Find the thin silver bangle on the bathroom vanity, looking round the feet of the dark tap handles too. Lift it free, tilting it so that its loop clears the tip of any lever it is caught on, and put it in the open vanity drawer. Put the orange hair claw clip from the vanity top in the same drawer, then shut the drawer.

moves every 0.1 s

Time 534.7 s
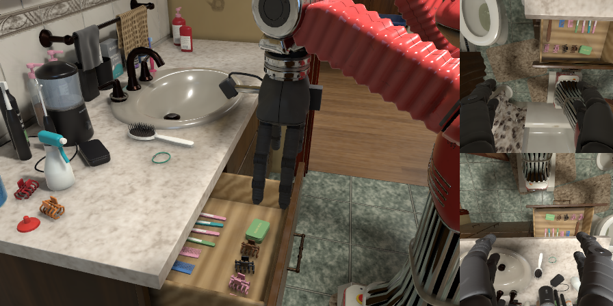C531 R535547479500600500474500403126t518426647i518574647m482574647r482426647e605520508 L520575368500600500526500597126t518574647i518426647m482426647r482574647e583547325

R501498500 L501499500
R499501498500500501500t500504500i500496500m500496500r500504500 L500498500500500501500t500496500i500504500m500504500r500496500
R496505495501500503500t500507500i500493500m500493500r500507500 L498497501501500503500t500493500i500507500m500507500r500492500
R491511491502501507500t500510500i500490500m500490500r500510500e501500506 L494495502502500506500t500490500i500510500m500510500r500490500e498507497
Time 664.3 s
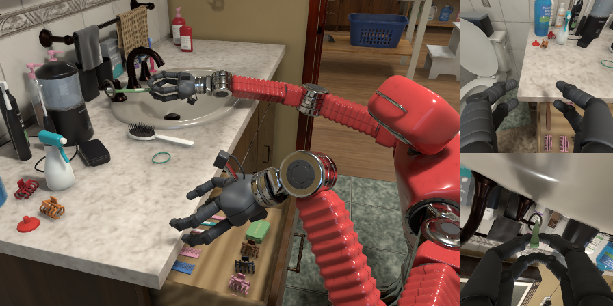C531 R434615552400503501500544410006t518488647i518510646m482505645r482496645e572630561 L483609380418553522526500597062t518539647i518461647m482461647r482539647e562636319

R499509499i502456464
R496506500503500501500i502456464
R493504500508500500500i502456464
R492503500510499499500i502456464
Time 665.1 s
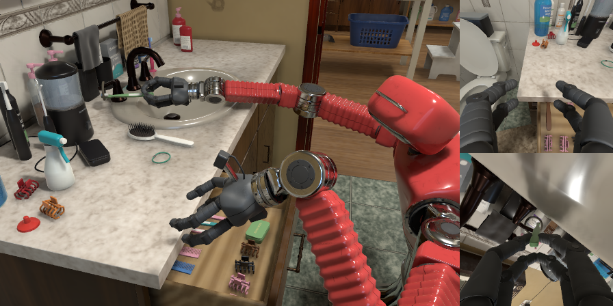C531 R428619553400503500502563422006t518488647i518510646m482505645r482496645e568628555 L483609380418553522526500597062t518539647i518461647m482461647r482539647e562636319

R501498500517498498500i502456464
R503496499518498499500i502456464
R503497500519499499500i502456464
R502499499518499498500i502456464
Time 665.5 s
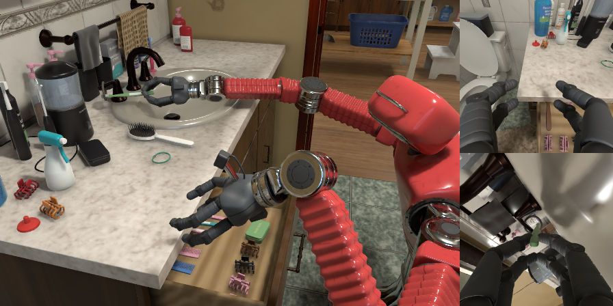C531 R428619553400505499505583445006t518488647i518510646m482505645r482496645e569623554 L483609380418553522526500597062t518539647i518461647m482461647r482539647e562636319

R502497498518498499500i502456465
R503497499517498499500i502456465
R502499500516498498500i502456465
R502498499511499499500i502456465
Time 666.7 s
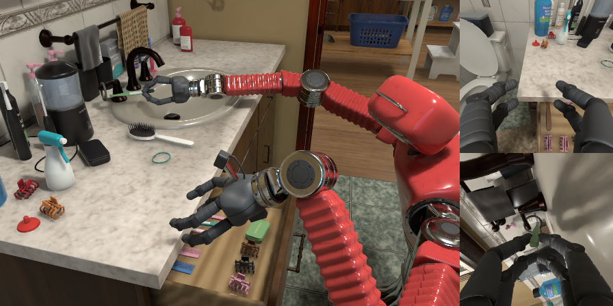C531 R429619552400507498507595469006t518488647i518510646m482505645r482496645e570616552 L483609380418553522526500597062t518539647i518461647m482461647r482539647e562636319

R499499496500501500500i502456465
R498499494501502501500i502456465
R497499494501503501500i502456465
R496498494500504502500i502456466
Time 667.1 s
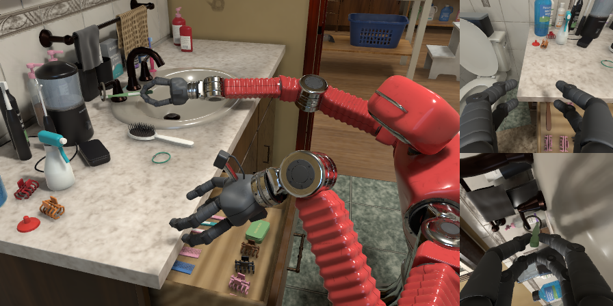C531 R427619550400506501505595469006t518488647i518510646m482505645r482496645e569620552 L483609381418553522526500597062t518539647i518461647m482461647r482539647e562636319

R495497491500504502500i502456466
R494498492500505502500i502456466
R495497493500505502500i502456466
R495498492500505502500i502456465
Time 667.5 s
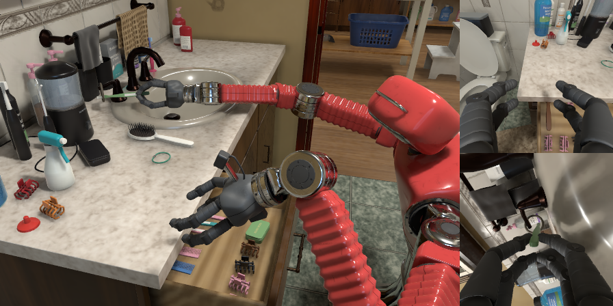C531 R425619547400504507501595469006t518488647i518510646m482505645r482496645e565625549 L483609380418553522526500597062t518539647i518461647m482461647r482539647e562636319

R495498492500505502500t499531481i502456465
R495499491500504502500i502456466
R496497493500503502500i502456466
R498496493i502456466
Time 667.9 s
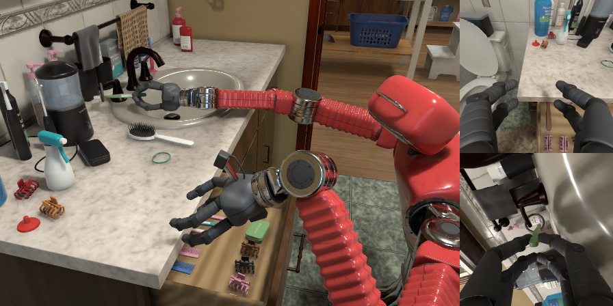C531 R423619544401501513497595469006t517488647i518510646m482505645r482496645e562628544 L483609380418553522526500597062t518539647i518461647m482461647r482539647e562636319

R499495494501500501500t501531481i502456466
R499495495i502456466
R499497497500500501500i502456466
R500498498i502456466
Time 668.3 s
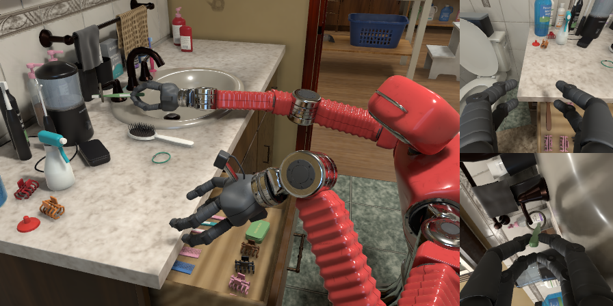C531 R422618542401500513496595470006t518488647i518510646m482505645r482496645e562628542 L483609380418553522526500597062t518539647i518461647m482461647r482539647e562636319

Ri502457466
Ri502457466
Ri502457466
Ri502457466
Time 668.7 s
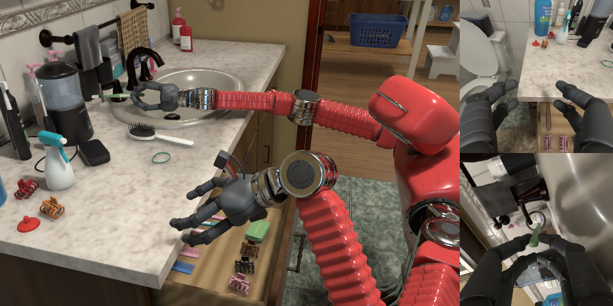C531 R422618542401500513496595470006t518488647i518510646m482505645r482496645e562628542 L483609380418553522526500597062t518539647i518461647m482461647r482539647e562636319

Ri502457467
Ri502457467
R501497500t500532481i502457467
R500496499500500501500i502457467
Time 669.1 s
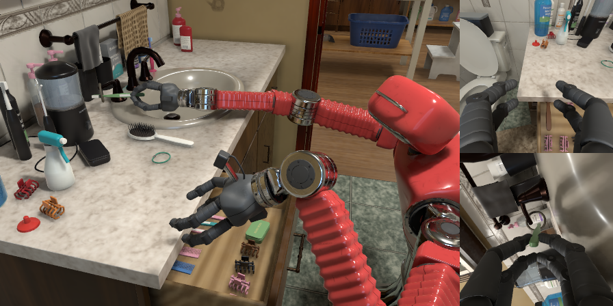C531 R422618542401500513496595470006t518488647i518510646m482505645r482496645e562628542 L483609380418553522526500597062t518539647i518461647m482461647r482539647e562636319

R500494498i502457467
R499494497499501502500i502457467
R499492497498501503500i502457467
R499492495498501503500i502457467
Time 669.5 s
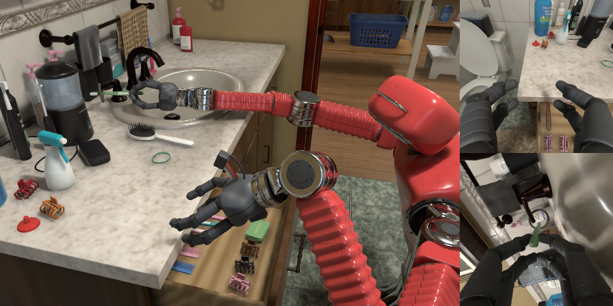C531 R421616541401497514492594468006t517488647i518510646m482505645r482496645e561629540 L483609380418553522526500597062t518539647i518461647m482461647r482539647e562636319

R500490496499501503500i502457467
R500490496499500504500t501532481i502457467
R500490495499500504500i502457467
R500490494499500504500i501457467
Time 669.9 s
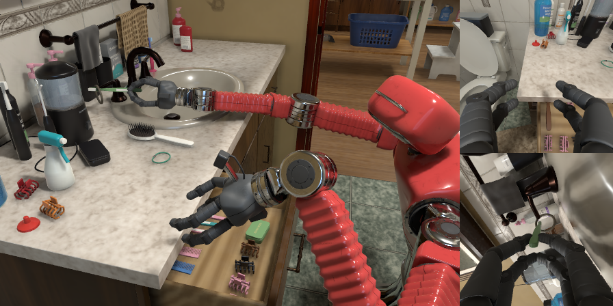C531 R421612539401492515488593466006t518488647i518510646m482505645r482496645e560629537 L483609380418553522526500597062t518539647i518461647m482461647r482539647e562636319

R501488494498500504500i501457467
R501489495498500504500i501457467
R502489494498500504500i501457467
R503489492497499504500i501457467
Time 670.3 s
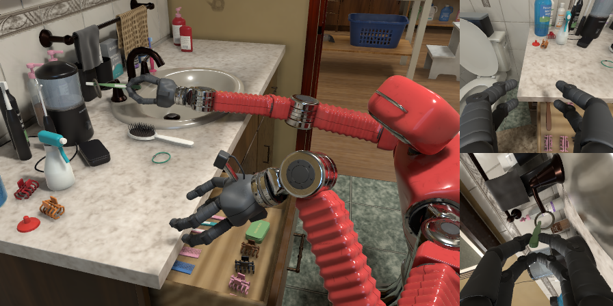C531 R421608536402487515483591463006t518488647i518510646m482505645r482496645e559630536 L483609380418553522526500597062t518539647i518461647m482461647r482539647e562636319

R505488492497499504500i501457467
R507488492497500505500i501457467
R507489493497500505500i501457467
R508489494498499504500i501457467
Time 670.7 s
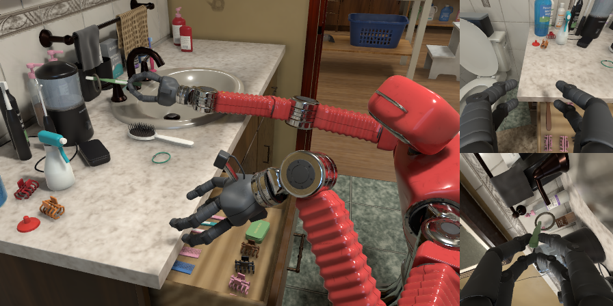C531 R423604533403482515477588459006t518488647i518510646m482505645r482496645e560631538 L483609380418553522526500597062t518539647i518461647m482461647r482539647e562636319

R509489494498499504500t500532480i501457467
R509490494498500504500i501457467
R508491495498500503500i501457468
R506492496499500502500i501457468
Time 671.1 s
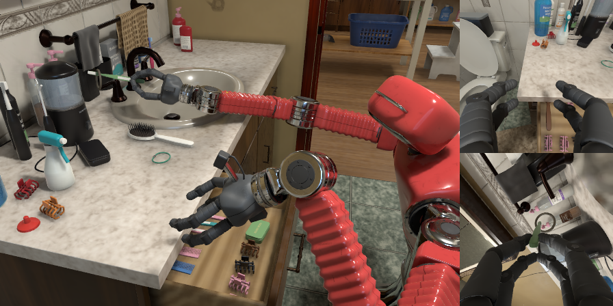C531 R427600531404478515474586456006t518488647i518510646m482505645r482496645e561633541 L483609380418553522526500597062t518539647i518461647m482461647r482539647e562636319

R504495498i501457468
Ri501457468
Ri501457468
Ri501457468
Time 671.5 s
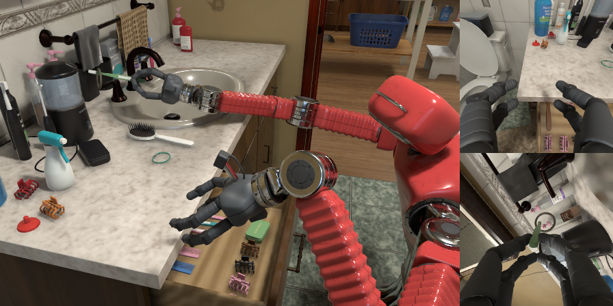C531 R427600531404478515474586456006t518488647i518510646m482505645r482496645e561633542 L483609380418553522526500597062t518539647i518461647m482461647r482539647e562636319

Ri501457468
Ri501457468
Ri501457468
hold
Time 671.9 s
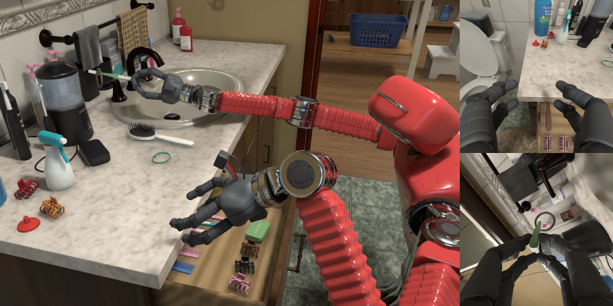C531 R427600531404478515473586456006t518488647i518510646m482505645r482496645e561633542 L483609380418553522526500597062t518539647i518461647m482461647r482539647e562636319

hold
hold
hold
hold
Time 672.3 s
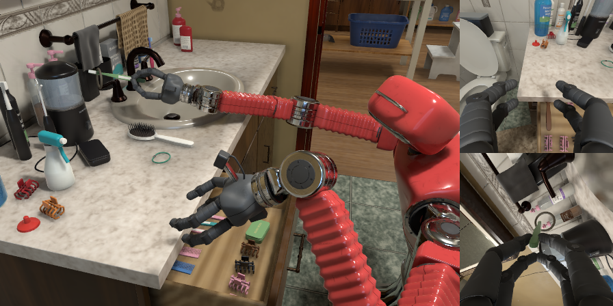C531 R427600531404478515474586456006t518488647i518510646m482505645r482496645e561633542 L483609380418553522526500597062t518539647i518461647m482461647r482539647e562636319

R505498498500499500500
R510498496
R516498493500498500500
R522499489500497500500
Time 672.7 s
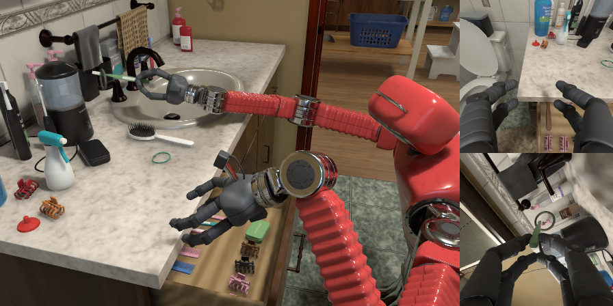C531 R431600529403478514474586456006t518488647i518510646m482505645r482496645e563633547 L483609380418553522526500597062t518539647i518461647m482461647r482539647e562636319

R529499487500496499500
R535500484500495499500
R538499482500495499500
R541499480500495498500i501457469
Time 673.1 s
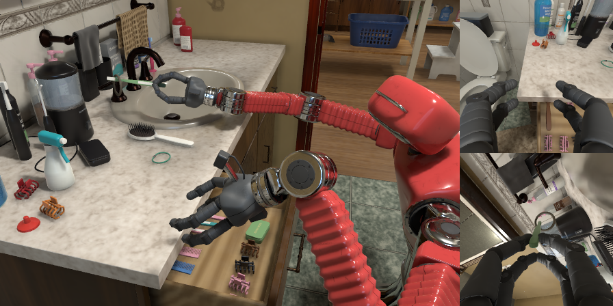C531 R447601521402480507479586454006t518488647i518510646m482505645r482496645e570635559 L483609380418553522526500597062t518539647i518461647m482461647r482539647e562636318

R541498479500494498500
R541498478500492497500
R541497478500491496500
R542496476500490496500
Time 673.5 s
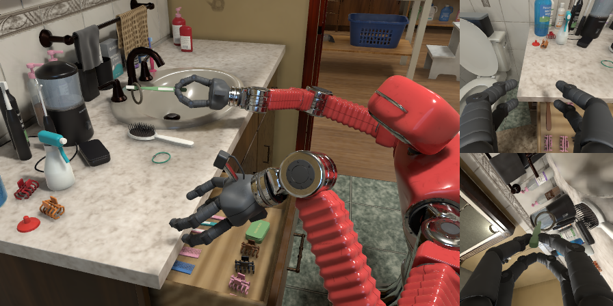C531 R462601513401485497488587452006t518488647i518510646m482505645r482496645e578634569 L483609380418553522526500597062t518539647i518461647m482461647r482539647e562636319

R543496474501490496500
R543496473501489495500
R543495472501488494500
R542495472501488494500
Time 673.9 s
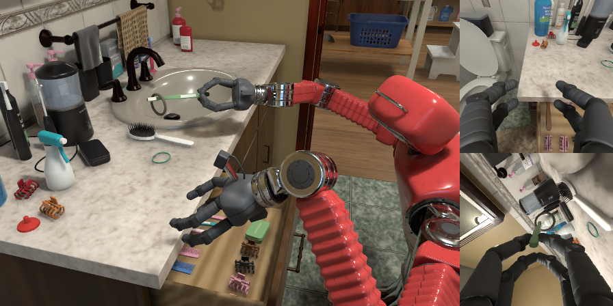C531 R481601502402492482502588452006t518488647i518510646m482505645r482496645e585630575 L483609380418553522526500597062t518539647i518461647m482461647r482539647e562636319

R542496472501488494500
R541496471502488494500
R539495470503487493500e513479505
R535494469503488493500
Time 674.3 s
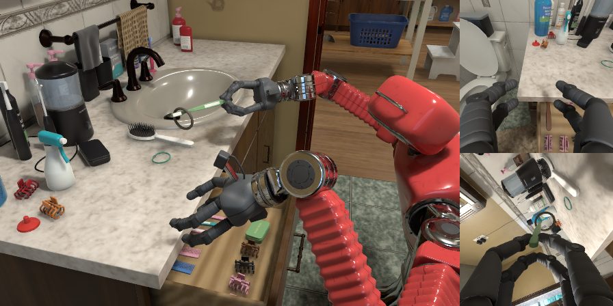C531 R500600487407503462520588458006t518488647i518510646m482505645r482496645e591623578 L483609380418553522526500597062t518539647i518461647m482461647r482539647e562636319

R532495468503488492500
R531495466504487492500
R530494466505487492500t501533479i501458469
R528495466505488492500
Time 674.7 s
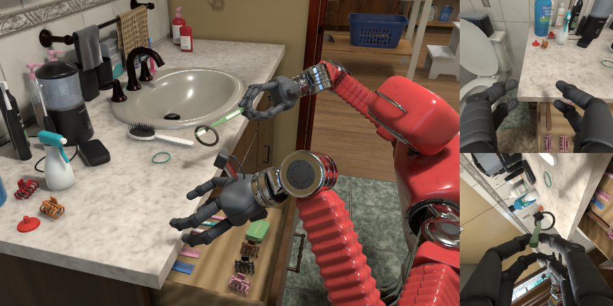C531 R513599473417517447538587468006t518488647i518510646m482505645r482496645e592614577 L483609380418553522526500597062t518539647i518461647m482461647r482539647e562636319

R524500468505488492500
R519506470506489492500
R512513474507490492500
R507519477507492492500
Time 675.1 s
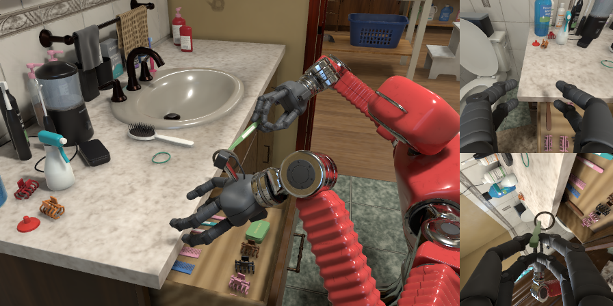C531 R520602461427530438550584482006t519488647i518510646m482505645r482496645e589608572 L483609380418553522526500597062t518539647i518461647m482461647r482539647e562636319

R500525483507493492500
R496530486507494493500e488501489
R494532489507495494500
R494532491506496495500t499533479i501458470
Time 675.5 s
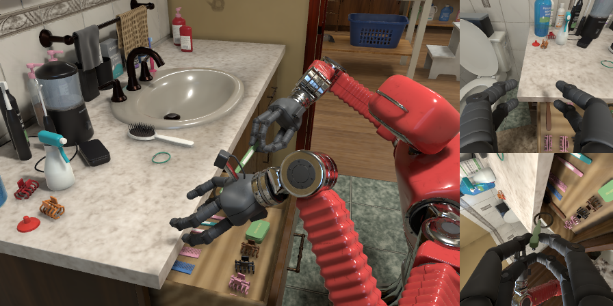C531 R519617454438545436561579497006t519488647i518510646m482505645r482496645e584609567 L483609380418553522526500597062t518539647i518461647m482461647r482539647e562635318

R493533494504497496500
R492531497503498498500
R493529498502499499500
R494528498502499499500
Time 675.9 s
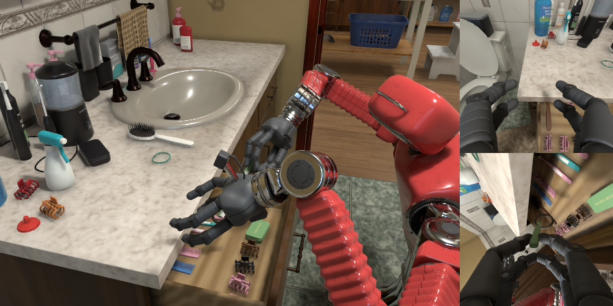C531 R516631453441550436564577502006t518488647i518510646m482505645r482496645e580615566 L483609380418553522526500597062t518539647i518461647m482461647r482539647e562635318

R495528498502499498500e495511500
R495525499e496510500
R496522499501500499500e496509499
R497520500
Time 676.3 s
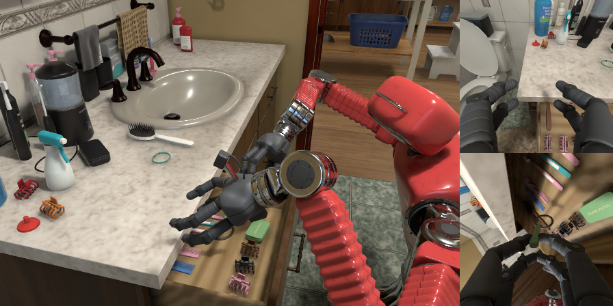C531 R513643452443553437565576504006t518488647i518510646m482505645r482496645e578619565 L483609380418553522526500597062t518539647i518461647m482461647r482539647e562636319

R498517500
R499512500
R500508500
R500505500
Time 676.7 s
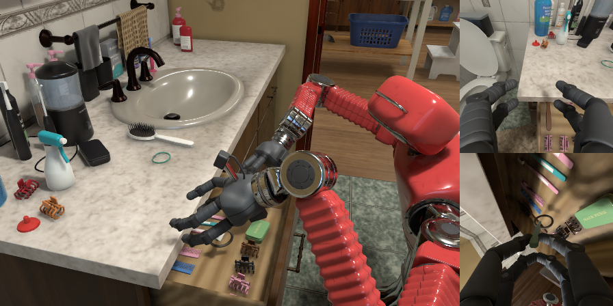C531 R513648452443553437565575504006t518488647i518510646m482505645r482496645e577623565 L483609380418553522526500597062t518539647i518461647m482461647r482539647e562636319

R500503501
R500501500
R501499500
hold
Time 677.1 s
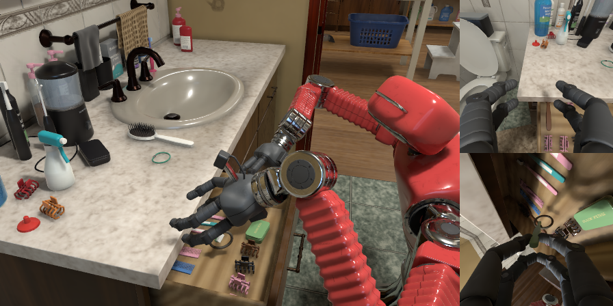C531 R513650452443553437565575504006t518488647i518510646m482505645r482496645e577624565 L483609380418553522526500597062t518539647i518461647m482461647r482539647e562636319

hold
hold
hold
hold
